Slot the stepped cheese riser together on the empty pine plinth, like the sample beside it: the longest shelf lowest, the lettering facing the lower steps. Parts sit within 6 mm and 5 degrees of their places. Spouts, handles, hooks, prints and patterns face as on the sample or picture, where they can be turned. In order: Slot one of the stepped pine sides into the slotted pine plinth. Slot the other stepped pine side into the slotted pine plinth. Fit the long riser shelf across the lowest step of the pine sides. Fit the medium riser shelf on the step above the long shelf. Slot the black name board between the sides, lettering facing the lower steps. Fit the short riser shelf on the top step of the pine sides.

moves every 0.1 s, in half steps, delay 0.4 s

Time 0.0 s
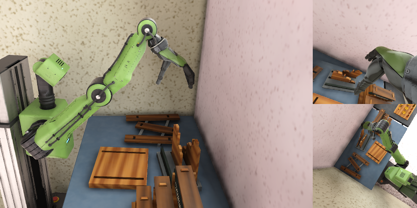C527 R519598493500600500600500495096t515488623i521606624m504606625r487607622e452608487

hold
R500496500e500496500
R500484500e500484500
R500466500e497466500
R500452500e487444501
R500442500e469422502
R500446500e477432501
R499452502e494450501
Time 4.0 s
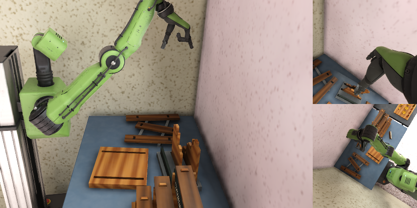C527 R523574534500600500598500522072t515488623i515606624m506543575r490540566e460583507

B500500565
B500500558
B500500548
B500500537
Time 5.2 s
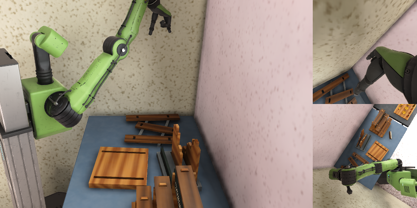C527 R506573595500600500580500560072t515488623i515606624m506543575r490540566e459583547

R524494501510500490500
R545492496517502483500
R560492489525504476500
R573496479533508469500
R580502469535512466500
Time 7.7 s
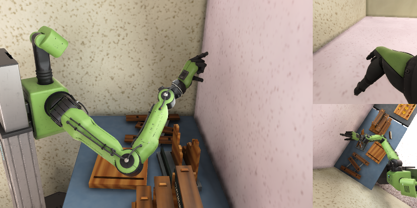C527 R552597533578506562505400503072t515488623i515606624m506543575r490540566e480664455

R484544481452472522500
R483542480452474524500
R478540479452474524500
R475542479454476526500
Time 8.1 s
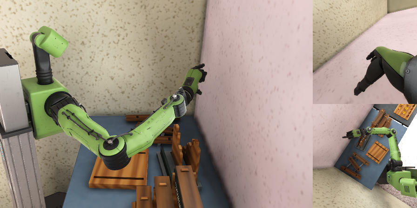C527 R550609529559533574506407537072t515488623i515606624m506543575r490540566e470639439

R474542481454476528500
R474542481454476528500
R473544480454476528500
R469550477456474530500
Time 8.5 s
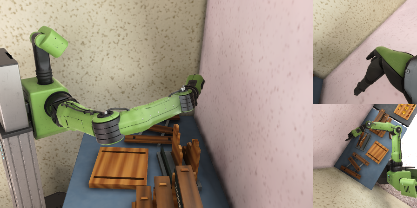C527 R546620524537566566509427568072t515488623i515606624m506543575r490540566e466616441

R468552476459474532500
R467554474461472533500
R470554470467472531500
R473550470474474528500
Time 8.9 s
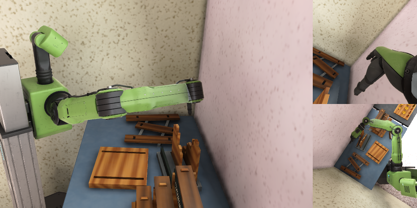C527 R539630519510589544507455589072t515488623i515606624m506543575r490540566e469600451

R479540475482480521500
R484530481488486516500
R490516490
R495506496498498503500
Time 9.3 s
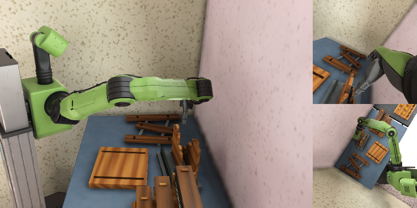C527 R531642512482597517495482598072t515488623i515606624m506543575r490540566e475596464

hold
hold
hold
hold
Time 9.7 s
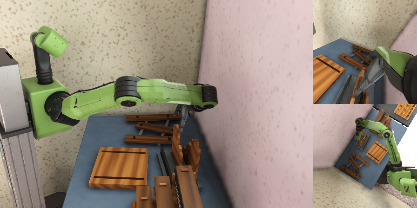C527 R527649508469595505486490599072t515488623i515606624m506543575r490540566e480599469

R499508502500500500500
R499516502
R499528502502500501500
R499536502
R499536502500500503500
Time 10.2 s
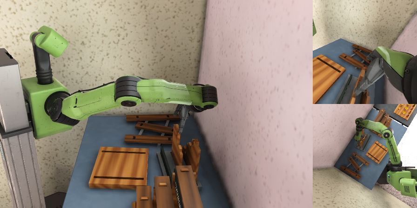C527 R527649508469595505486490599072t515488623i515606624m506543575r490540566e480599469

R500530500
R500524500
R500518500
R500510500
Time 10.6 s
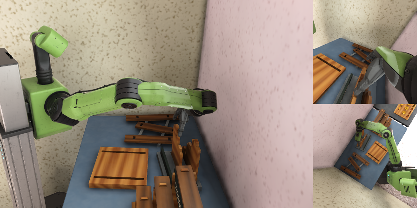C527 R527654508468595506486490598072t515488623i515606624m506543575r490540566e481601468

hold
hold
hold
hold
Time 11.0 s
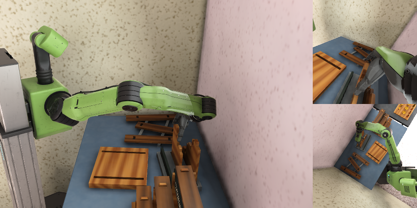C527 R527660508467594505486489598072t515488623i515606624m506543575r490540566e482603468

R499498502
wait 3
Rt500505501i500496501
hold
Rt500506501i500494501
Rt500507501i500492501
Rt500506500
Rt500505500i500495500
Rt500499500i500496500
Ri500496500
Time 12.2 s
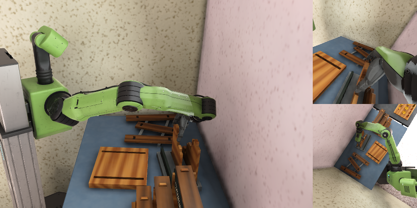C527 R527660508467594505486490598064t515493624i515600625m506543575r490540566e482603468

Ri500496500
Ri499500500
Rt500506501i500495501m500500499r500500499
Rt500516501i501486500m500500497r500500497
